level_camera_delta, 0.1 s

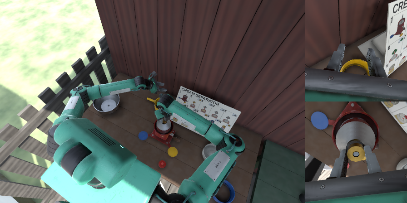R 56 982 474, 1 100 0, 92 -1 39, 33. L 62 997 742, 78 57 26, 32 0 -95, 43. Base. Camera 1227, -2 85 53, 100 2 0

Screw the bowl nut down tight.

R500501500501554499492 L500500500500500500500 B500500500
